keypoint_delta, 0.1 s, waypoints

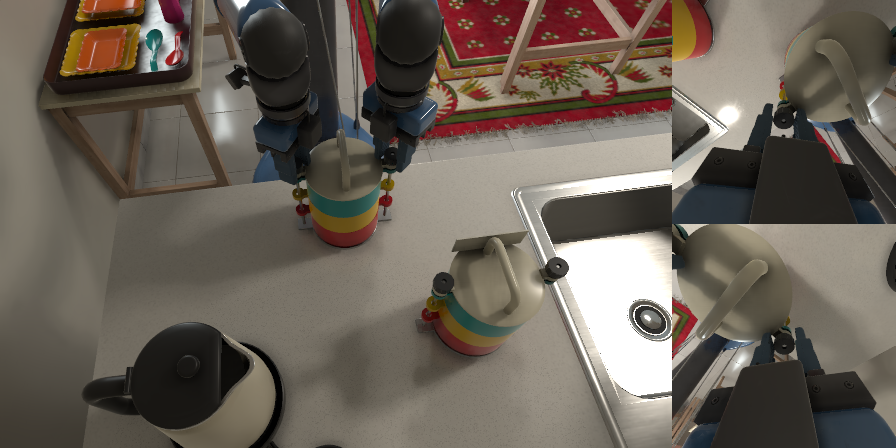R -79 542 430, 0 100 0, -46 0 -89, 32. L 76 541 448, 0 100 0, -76 0 65, 32. Base. Camera 724, -2 86 51, 100 3 0

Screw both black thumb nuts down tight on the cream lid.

R500491500507501516493501483 L500490500486501510515501488 B500500500
